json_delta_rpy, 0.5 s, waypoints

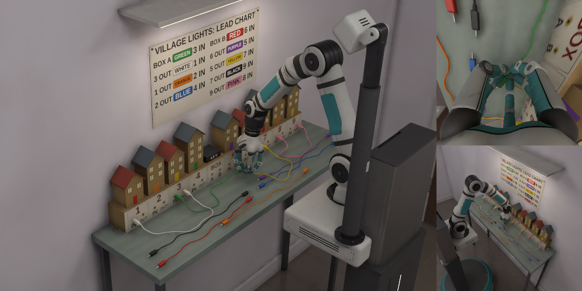R 526 -34 910, 7 12 -99, 71 -70 -4, 18, tips 0 -16 146, 16 -5 146, 9 13 146, -10 16 147, -17 -7 147. Base. Camera -800 1597 2229, 58 -64 -50, -74 -67 1

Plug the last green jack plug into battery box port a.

{"arm": {"position": {"x": -2.8, "y": 10.6, "z": 9.2}, "rotation": {"roll": -0.4, "pitch": -0.2, "yaw": 9.2}, "grip": 0.02, "thumb": {"thumb_x": 0.0, "thumb_y": -0.1, "thumb_z": 0.0}, "index": {"index_x": 0.3, "index_y": -0.5, "index_z": 0.4}, "middle": {"middle_x": 0.3, "middle_y": 0.2, "middle_z": 0.2}, "ring": {"ring_x": -0.5, "ring_y": -10.5, "ring_z": -4.0}, "little": {"little_x": 7.1, "little_y": 9.0, "little_z": -4.0}}}
